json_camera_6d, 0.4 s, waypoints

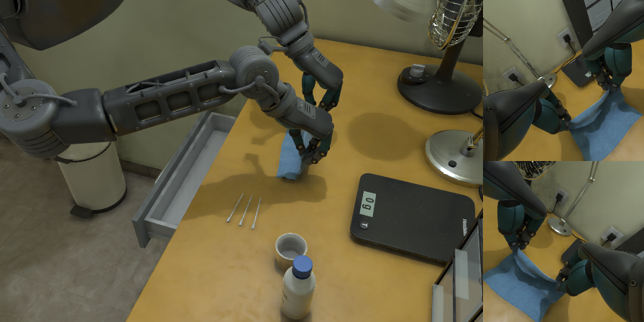R 131 -21 839, 4 67 74, 99 5 -10, 0, tips 15 38 125, 22 50 126, 4 49 126, -13 47 122. L 165 -106 920, 1 75 66, -90 -28 32, 0, tips 13 -38 125, 22 -49 125, 5 -46 125, -12 -47 122. Base. Camera 1561, 0 -70 -71
{"right": {"position": [0.131, -0.021, 0.839], "rotation": [0.100, -0.743, 0.662, 0.994, 0.047, -0.096], "gripper": 0.000, "thumb": [0.015, 0.038, 0.125], "index": [0.022, 0.050, 0.126], "middle": [0.004, 0.049, 0.126], "ring": [-0.013, 0.047, 0.122]}, "left": {"position": [0.165, -0.106, 0.920], "rotation": [-0.427, 0.605, -0.673, -0.904, -0.277, 0.325], "gripper": 0.000, "thumb": [0.013, -0.038, 0.125], "index": [0.022, -0.049, 0.125], "middle": [0.005, -0.046, 0.125], "ring": [-0.012, -0.047, 0.122]}, "base": [0.000, 0.000, 0.000]}

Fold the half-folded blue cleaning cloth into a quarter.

{"right": {"position": [0.141, -0.050, 0.805], "rotation": [0.111, -0.743, 0.660, 0.986, -0.002, -0.167], "gripper": 0.000, "thumb": [0.016, 0.051, 0.120], "index": [0.021, 0.041, 0.122], "middle": [0.005, 0.044, 0.124], "ring": [-0.013, 0.047, 0.122]}, "left": {"position": [0.176, -0.134, 0.886], "rotation": [-0.445, 0.596, -0.669, -0.891, -0.224, 0.394], "gripper": 0.000, "thumb": [0.016, -0.054, 0.120], "index": [0.020, -0.041, 0.122], "middle": [0.005, -0.045, 0.124], "ring": [-0.012, -0.047, 0.122]}, "base": [0.000, 0.000, 0.000]}
